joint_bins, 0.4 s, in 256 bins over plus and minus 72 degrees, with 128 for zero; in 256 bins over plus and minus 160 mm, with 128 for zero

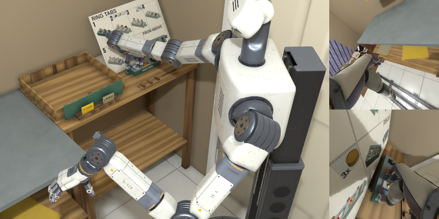R joints 41 46 -2 34 0 -98 109, 415 -732 804, 0 0 -100, -83 -56 0, 15, tips 18 25 107, 17 66 108, 6 45 64, -10 41 58, -22 41 52. L joints 31 14 -20 103 11 -92 23, 602 167 911, 0 0 -100, -100 0 0, 96, tips 15 12 123, 21 -106 124, 4 -106 125, -13 -107 122, -28 -104 102. Torso joints 708. Camera 375 1083 1978, -5 -78 -62, -100 5 2

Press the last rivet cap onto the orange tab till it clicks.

128 128 128 128 128 128 128 62 127 127 128 127 133 128 128 128 133 128 128 131 128 127 131 128 128 128 128 128 128 128 255 128 128 128 128 128 128 128 128 128 128 128 128 128 128 128 128
